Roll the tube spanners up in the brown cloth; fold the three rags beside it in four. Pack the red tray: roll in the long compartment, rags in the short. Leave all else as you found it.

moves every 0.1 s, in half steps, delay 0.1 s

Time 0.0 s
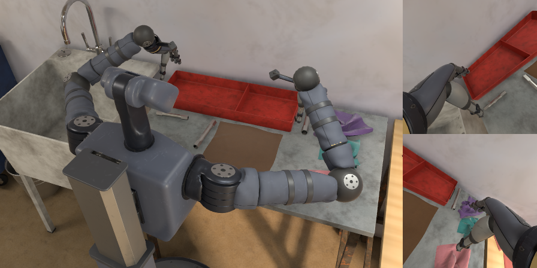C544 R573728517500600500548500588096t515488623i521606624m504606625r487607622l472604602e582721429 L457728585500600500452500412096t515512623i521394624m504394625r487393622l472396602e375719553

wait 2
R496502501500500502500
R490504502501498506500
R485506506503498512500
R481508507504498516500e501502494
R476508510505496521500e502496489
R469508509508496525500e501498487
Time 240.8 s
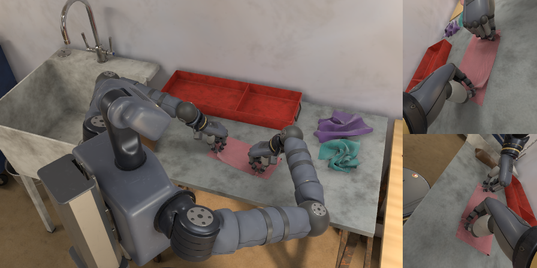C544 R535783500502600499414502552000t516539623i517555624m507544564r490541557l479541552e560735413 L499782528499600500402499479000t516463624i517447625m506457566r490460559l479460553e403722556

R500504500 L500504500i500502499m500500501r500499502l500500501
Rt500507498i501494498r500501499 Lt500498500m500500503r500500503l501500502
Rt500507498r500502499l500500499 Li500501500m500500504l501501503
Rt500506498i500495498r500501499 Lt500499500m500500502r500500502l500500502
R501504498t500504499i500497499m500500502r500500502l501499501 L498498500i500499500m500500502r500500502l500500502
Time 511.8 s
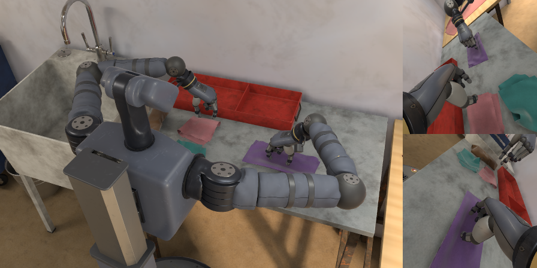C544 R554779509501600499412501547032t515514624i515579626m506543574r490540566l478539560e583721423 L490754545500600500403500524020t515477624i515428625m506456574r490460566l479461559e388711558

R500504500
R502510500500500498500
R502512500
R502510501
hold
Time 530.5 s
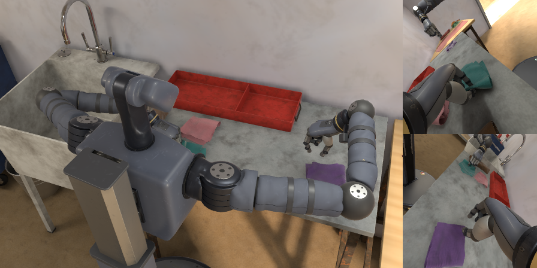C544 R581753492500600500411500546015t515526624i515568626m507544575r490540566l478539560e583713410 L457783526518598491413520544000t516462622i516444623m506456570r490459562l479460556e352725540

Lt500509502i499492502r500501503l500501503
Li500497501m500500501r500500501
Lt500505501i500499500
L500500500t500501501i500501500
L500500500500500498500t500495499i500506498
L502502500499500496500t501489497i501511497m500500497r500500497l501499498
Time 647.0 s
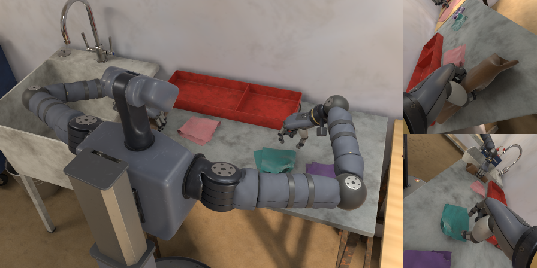C544 R562758508491599504408490539026t515518625i515575626m507543574r490540566l479539559e583720422 L435783560500600500403500525019t518468622i521433625m504434624r487433622l472430609e344718534

Li500512497
Lt500484495i500514497m500503500r500504499
hold
Lt500484494
Lt500483494i499515496m500503499r501503500
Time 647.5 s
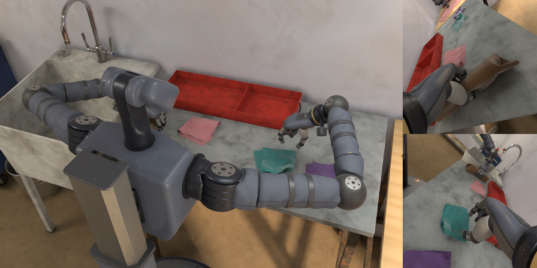C544 R562758508491599504408490539026t515518625i515575626m507543574r490540566l479539559e583720422 L435783560500600500403500525018t518467623i521433626m504436624r487436622l473430609e344718534

L498498500
L498492500
L500486502
L502480501t500482494i500515496r500503499
L502476500
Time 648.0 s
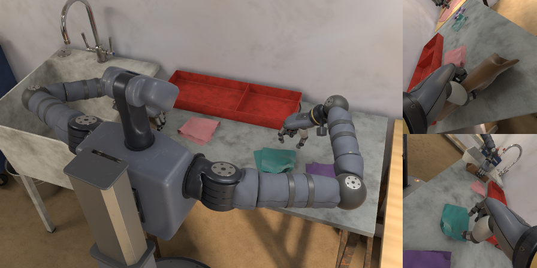C544 R562758508491599504408490539026t515518625i515575626m507543574r490540566l479539559e583720422 L435781561500600499403500525017t518467623i521433626m504436624r488437622l473431609e343718534

L500476498i500515496
L500472500m500504499l500501500
L500474500
L500476500i499516496r500504499
L500478500t500481494
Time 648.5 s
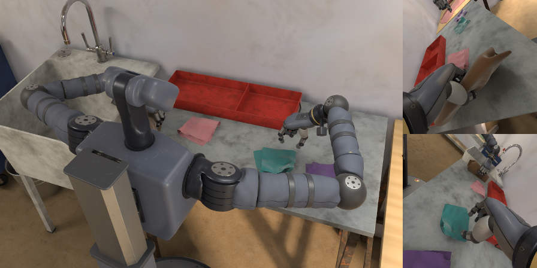C544 R562758508491599504408490539026t515518625i515575626m507543574r490540566l479539559e583720422 L435775560500600499403500525017t517467623i521434626m504436624r487437622l473432609e343716533

L500480500i499516495
L500484498m500504499
L501488498t501480493i499517495r500505499
hold
Lm500504498
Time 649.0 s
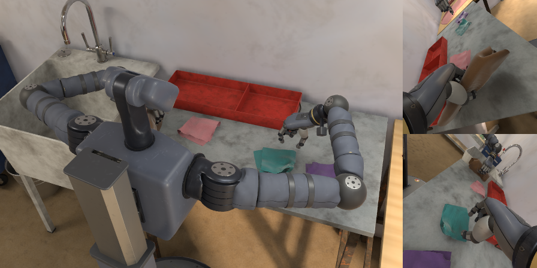C544 R562758508491599504408490539026t515518625i515575626m507543574r490540566l479539559e583720422 L435772560500600499403500525016t517467624i520434626m504437625r487438623l473432609e343716533

hold
hold
L502486500
L502474501502498500500
L504468501502496500500
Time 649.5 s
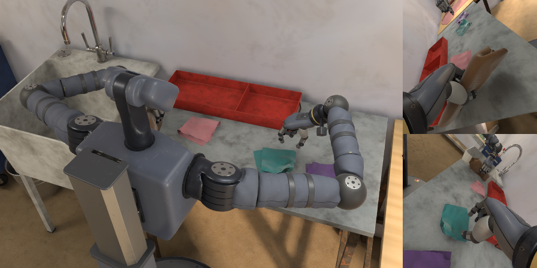C544 R562758508491599504408490539026t515518625i515575626m507543574r490540566l479539559e583720422 L435770561500600500403500524016t517467624i520434626m504437625r487438623l473432609e343715533

L504468501500494500500
L506468501500494500500
L507468502502494500500
L507468504502494500500
L509470504500492500500
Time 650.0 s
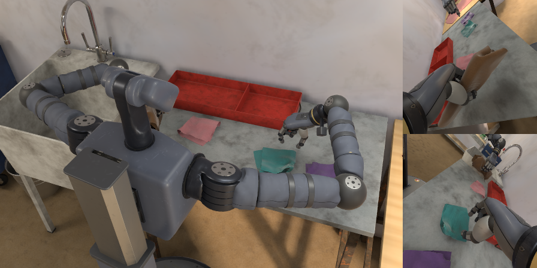C544 R562758508491599504408490539026t515518625i515575626m507543574r490540566l479539559e583720422 L437762561501600500402501519016t517467624i520434626m504437625r487438623l473432609e343714534

L509474504500492500500
L509478504500492500500
L511482503500490500500
L512488505502488500500
L513490509502488500500
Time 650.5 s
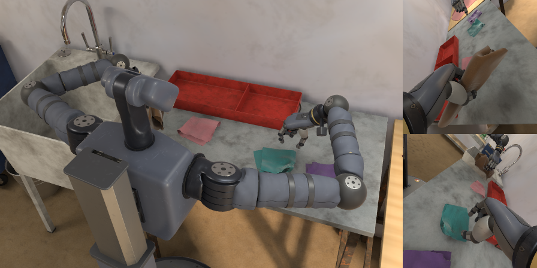C544 R562758508491599504408490539026t515518625i515575626m507543574r490540566l479539559e583720422 L440757563501600500400500509016t517467624i520434626m504437625r487439623l473432609e344713535

L514490509500486500500
L517490510500484500500
L519492512502484500500
L520492514502482500500r501504499
L520490514500480500500e511490512
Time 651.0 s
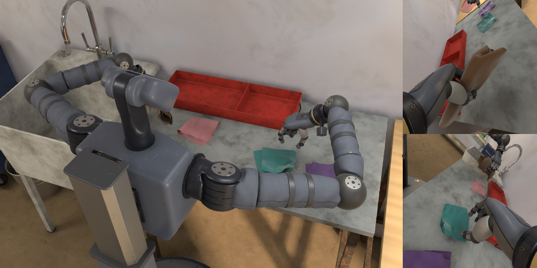C544 R562758508491599504408490539026t515518625i515575626m507543574r490540566l479539559e583720422 L444756566501600500400501496016t517467624i520434626m504437625r487439623l473432609e346714537

L520490516500478502500
L521492518502476501500
L523494519502476500500
L525492519500476500500m501505498r501506498
L526492521500476500500
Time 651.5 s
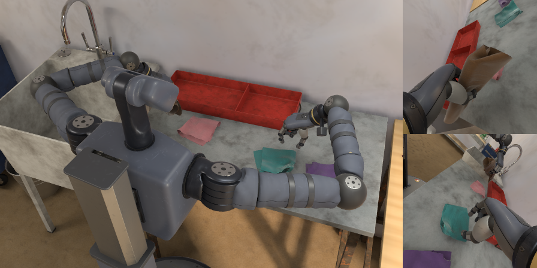C544 R562758508491599504408490539026t515518625i515575626m507543574r490540566l479539559e583720422 L451755571500600500404500472013t518466623i520439625m504437625r487440623l473432609e352712542

L526494521502474500500i500512496
L526494521502474500500
L526492522502476500500
L526494522500476500500t499480492
L526494521500476500500
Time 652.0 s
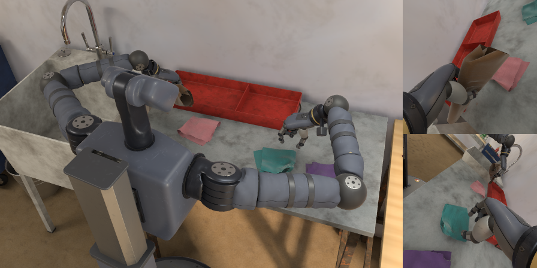C544 R562758508491599504408490539026t515518625i515575626m507543574r490540566l479539559e583720422 L457754577500600500412500452013t518466624i520440625m504437625r488441622l473432609e357712546

L526494521502476501500
L526494521502476501500
L526496522500478500500
L527496524500478500500
L529498526502476500500
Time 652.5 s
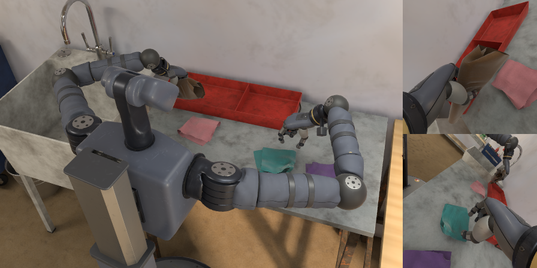C544 R562758508491599504408490539026t515518625i515575626m507543574r490540566l479539559e583720422 L465754583500600500425500434013t518466624i520440625m504437625r488441622l473432609e366712551

L531498527502476500500e544492518
L531498527500474502500
L532496529500474502500
L531498527502476500500
L531500525502478500500
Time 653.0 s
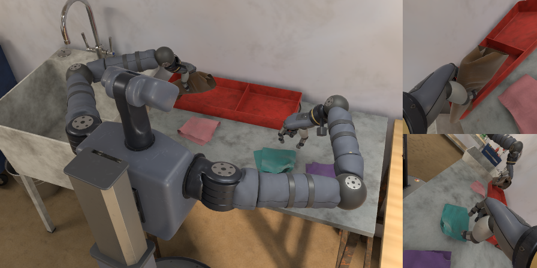C544 R562758508491599504408490539026t515518625i515575626m507543574r490540566l479539559e583720422 L474754592500600500443500418013t518466624i520440625m504437625r488441622l473432609e379712555

L527500524500480502500
L524498523500480502500
L521498520502484500500
L518500516502488500500
L513502513500490500500
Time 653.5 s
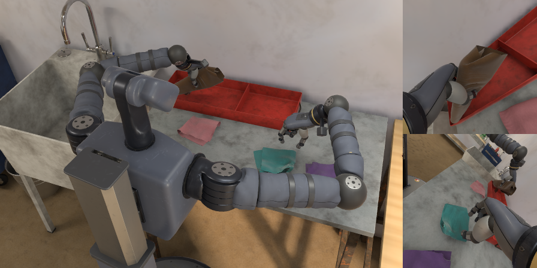C544 R563758508491599504408490539026t515518625i515575626m507543574r490540566l479539559e583720422 L481755598500600500459500409013t518466624i520440625m504437625r488441622l473432609e390712558

L511502510
L505504505500498502500
L502506501
L502512501
L502518501498500500500
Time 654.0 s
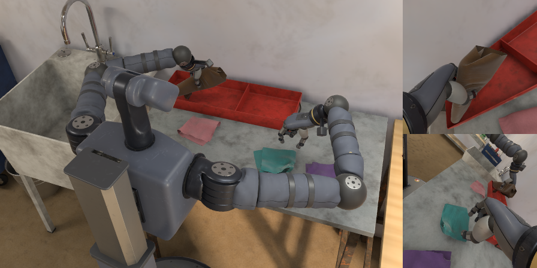C544 R562758508491599504408490539026t515518625i515575626m507543574r490540566l479539559e583720422 L483759600499600500462500407013t518466624i520440625m504437625r488441622l473432609e395713558

L502522501
L500524502497500503500e506502501
L500522500
L501518498498500500500
L500510498
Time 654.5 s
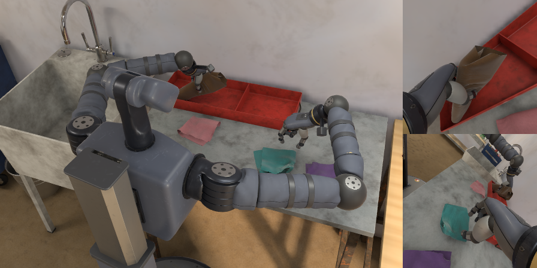C544 R562758508491599504408490539026t515518625i515575626m507543574r490540566l479539559e583721422 L483766601498600497462497407013t518466624i520440625m504437625r488441622l473432609e396716558

hold
hold
hold
hold
hold
hold
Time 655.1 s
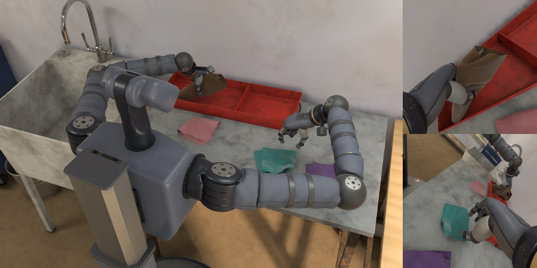C544 R562758508491599504408490539026t515518625i515575626m507543574r490540566l479539559e583721422 L483766601499600497462497407013t518466624i520440625m504437625r488441622l473432609e396716558

L500494498
hold
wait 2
L502498500501502504500
L502500501502504508500
L503500503504506509500
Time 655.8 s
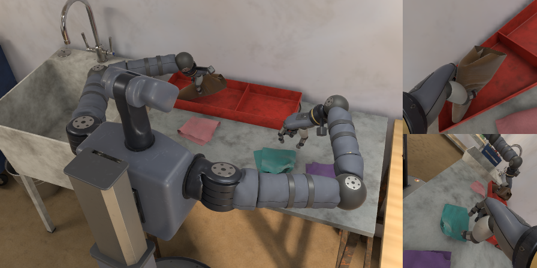C544 R562758508491599504408490539026t515518625i515575626m507543574r490540566l479539559e583721422 L483767601496600498461496408013t518466624i520440625m504437625r488441622l473432609e397716558

L503502503505506511500
L505504503505506511500
L505504503507508511500
L505504505507508513500
L505504505505508513500
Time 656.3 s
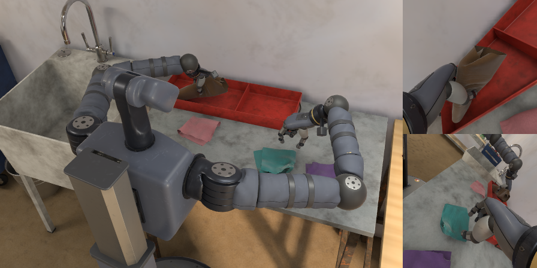C544 R562758508491599504408490539026t515518625i515575626m507543574r490540566l479539559e583721422 L484769603486599504455497411013t519466624i520440625m504437625r488441622l473432609e401716559

L505504503505508513500
L503506503507508513500
L505506503507506513500
L504506501507506513500
L504506501507506513500
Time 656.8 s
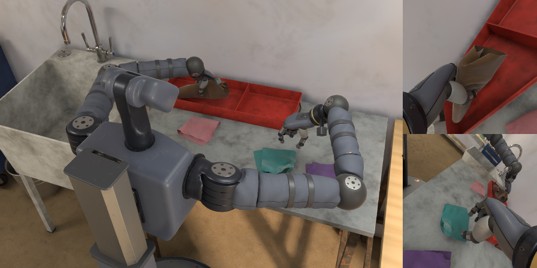C544 R562758508491599504408490539026t515518625i515575626m507543574r490540566l479539559e583721422 L485772604474596511450496414013t519466624i520440625m504437625r488441622l473432609e407716558

L505506503507506513500
L503506503505506513500
L502506501505506511500
L502504501504504509500
L500504502504504509500
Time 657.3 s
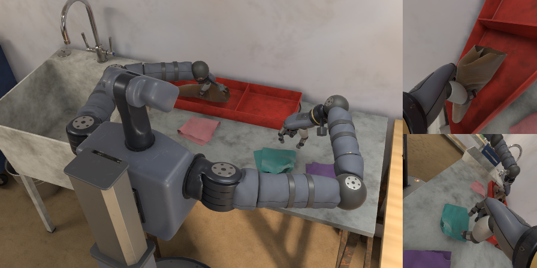C544 R562758508491599504408490539026t515518625i515575626m507543574r490540566l479539559e583721422 L486774605465592517446495416013t519466624i520440625m504437625r488441622l473432609e411716558

L502500500
hold
hold
hold
hold
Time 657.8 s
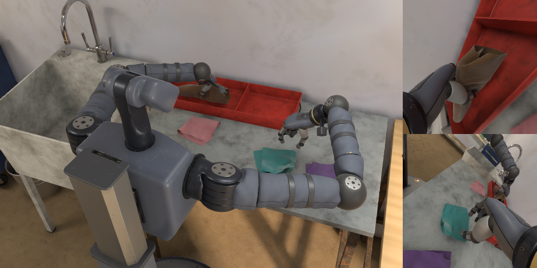C544 R562758508491599504408490539026t515518625i515575626m507543574r490540566l479539559e583721422 L486775606463591518445494417012t519466624i520440625m504437625r488442622l473432609e412716558

L503498503500500502500
L506502509499500504500
L510504514495500505500
L510504516495500505500e528496495
L510504516496502507500e532496494
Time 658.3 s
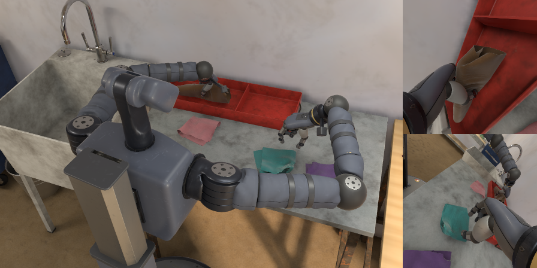C544 R562758508491599504408490539026t515518625i515575626m507543574r490540566l479539559e583721422 L487776608461591516445491417012t519466624i520440625m504437625r488442622l473432609e415717557

L510506516496502507500e534502494
L508506515495500505500e527504493
L507502511497500505500
L503498505
L500498500
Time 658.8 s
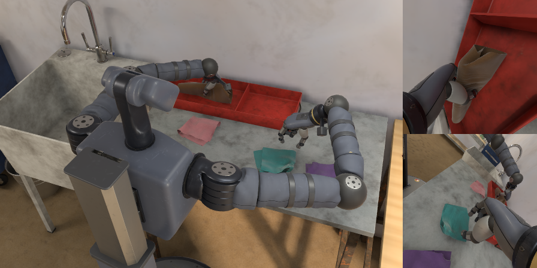C544 R562758508491599504408490539026t515518625i515575626m507543574r490540566l479539559e583720422 L489778612456589513445485418012t519466623i520440625m504437625r488442622l473432609e423717556

hold
hold
hold
hold
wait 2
L500498502
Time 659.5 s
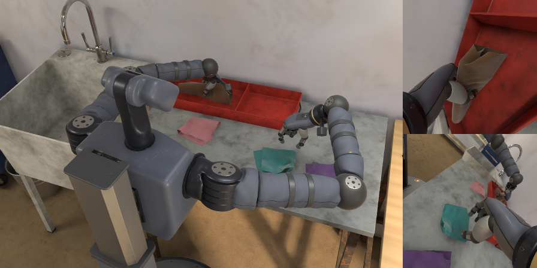C544 R562758508491599504408490539026t515518625i515575626m507543574r490540566l479539559e583720422 L489778612456589513445485418012t519466623i520440625m504437625r488442622l473432609e423717556

L503500503498500500500
L503502503
L503504503497500503500
L503506505
L501508506
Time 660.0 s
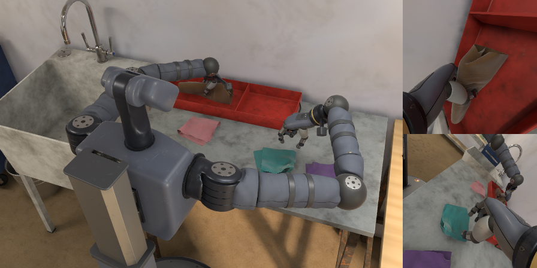C544 R562758508491599504408490539026t515518625i515575626m507543574r490540566l479539559e583720422 L490779613455588511445482418012t519466623i520440625m504437624r488442622l473432609e426718555

L501508504498500500500
L501510504
L499510504499500502500
hold
hold
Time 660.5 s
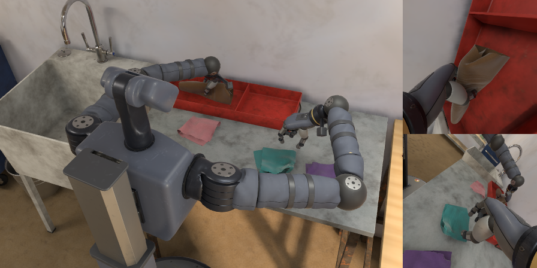C544 R562758508491599504408490539026t515518625i515575626m507543574r490540566l479539559e583720422 L491779614454588510446481418012t518466623i520441625m504438624r488442622l473432609e428718554

hold
hold
L498508500500500500500t499484495i500508498m500503499
Lt499483494i500509497m500504499
Lt499484495
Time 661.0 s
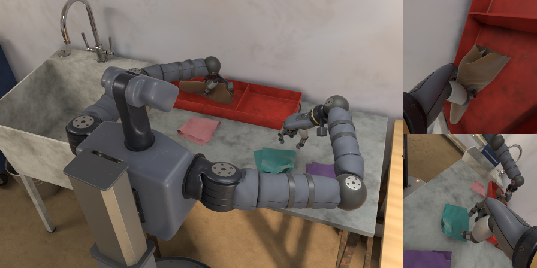C544 R562758508491599504408490539026t515518625i515575626m507543574r490540566l479539559e583720422 L491779614454588510446481418012t518466624i521440625m504438624r488441622l473432609e428718554

L496508501t499487496i500507498m500502499
Lt498491498i500504499m500501500r500503499
Lt498495499i500503500
L497506503
L497508505i500503499m500500499r500502499
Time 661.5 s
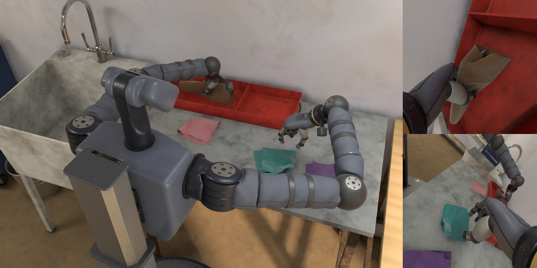C544 R562758508491599504408490539026t515518625i515575626m507543574r490540566l479539559e583720422 L491779614454588510446481418014t517468624i521440625m504438625r487442622l473432609e428718554

L497506505t499495499i500502499m499500500r500500499
L499504504t499500500i500497500m500497501r500495499
L499504504502500500500t499507500i500491500m500493501r500489500l500496500
L501502504t499505500i500494500m500496500r500492500l500499500
Lt500513500i500487500m500490500r500488500l500491500
